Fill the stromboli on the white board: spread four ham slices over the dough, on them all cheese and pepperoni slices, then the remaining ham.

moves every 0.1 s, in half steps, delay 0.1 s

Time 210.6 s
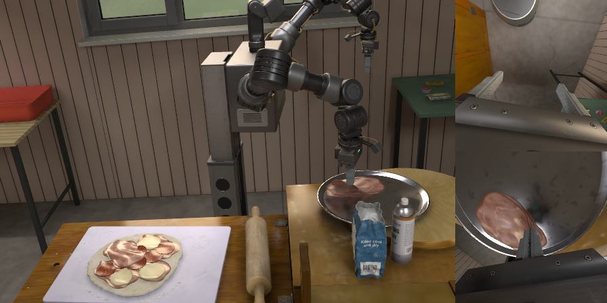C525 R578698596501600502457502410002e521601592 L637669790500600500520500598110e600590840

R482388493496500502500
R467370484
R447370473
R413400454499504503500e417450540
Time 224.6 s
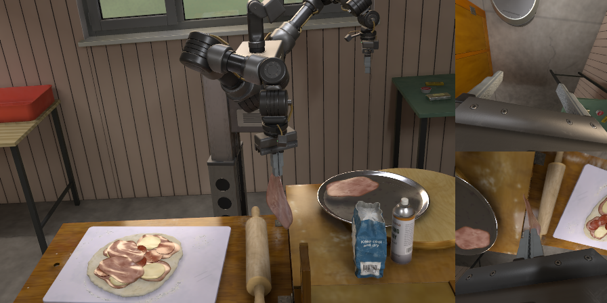C525 R517673570500600500405500469001e473589609 L637669790500600500520500598110e600590840

R340546492500566522500
R335550505501562523500
R332550519500552522500
R331552533503538516500
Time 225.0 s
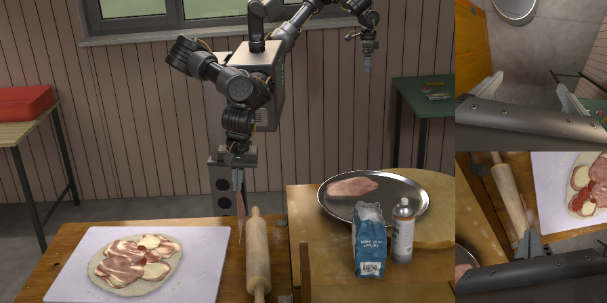C525 R487682569489599503401488511001e462592613 L637669790500600500520500598110e600590840

R332554543504524509500
R336560550502512504500
R345570550
R362584543495500504500e438536548
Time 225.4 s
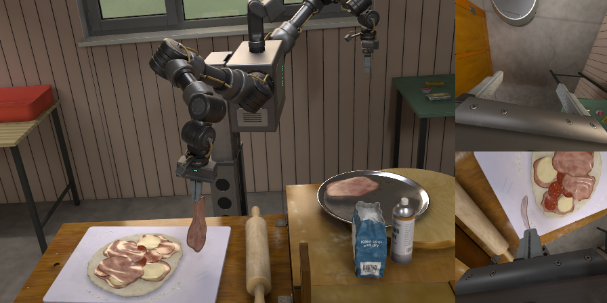C525 R456693577485599507405484525001e448596622 L637669790500600500520500598110e600590840

R380594534493498505500e463526526
R394596527e469532515
R400594525494500502500e475536506
R402592524e484532494
